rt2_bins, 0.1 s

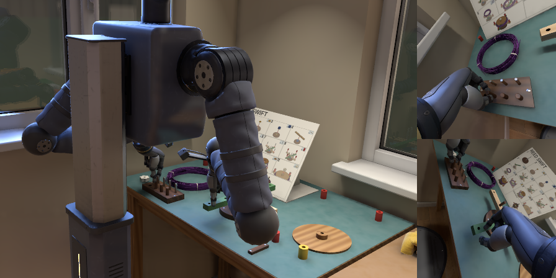R 277 16 84, 0 0 -100, 72 70 0, 9, tips 15 30 125, 16 64 126, 6 43 75, -10 40 66, -21 39 59. L 266 318 61, 0 0 -100, -87 -50 0, 0, tips 15 -36 124, 16 -58 126, 7 -44 65, -10 -41 57, -21 -41 52. Base. Camera -588 -953 658, 63 73 -28, 76 -64 4

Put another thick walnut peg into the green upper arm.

0 128 128 128 128 128 128 232 128 128 128 128 128 128 128 128 128 128 128 128 128 128 128 135 120 138 128 128 120 255 128 128 128 128 128 128 128 127 128 127 127 128 128 128 128 128 128 128
